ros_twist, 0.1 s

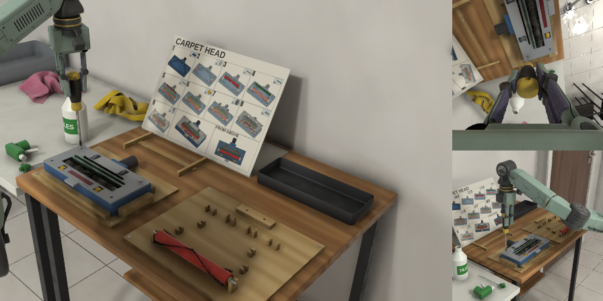R 684 373 220, 0 0 -100, -95 30 0, 31. Base. Camera 20 -667 706, 68 55 -48, 65 -76 4

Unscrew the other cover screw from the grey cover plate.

twist: {linear: {x: 0.003, y: 0.006, z: -0.007}, angular: {x: 0.00, y: 0.00, z: 0.00}}
gripper: {position: 0.022}
cmd_vel: {linear: {x: 0.000, y: 0.000}, angular: {z: 0.00}}
